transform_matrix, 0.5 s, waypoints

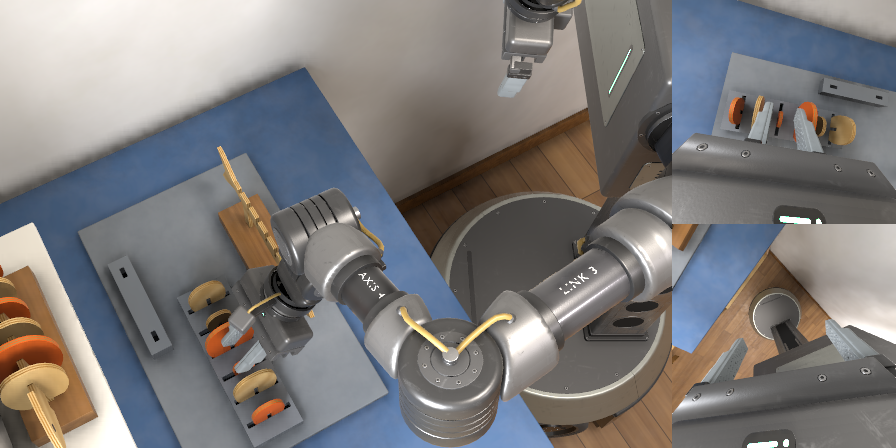R 275 62 389, 1 -23 -97, -9 -97 23, 110. L 613 357 110, 51 27 -82, 48 -88 0, 31. Base. Camera 495 737 1277, -1 -44 -90, -100 0 1
right matrix: 0.996 -0.094 0.010 0.275 -0.089 -0.968 -0.233 0.062 0.032 0.231 -0.972 0.389; gripper: 0.110
left matrix: 0.718 0.478 0.507 0.613 0.391 -0.879 0.274 0.357 0.576 0.002 -0.817 0.110; gripper: 0.031
base: 0.000 0.000 0.000

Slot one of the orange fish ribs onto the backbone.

right matrix: 0.996 -0.093 0.009 0.275 -0.088 -0.968 -0.233 0.062 0.031 0.231 -0.972 0.388
left matrix: 0.714 0.485 0.504 0.616 0.398 -0.874 0.278 0.361 0.576 0.002 -0.817 0.077
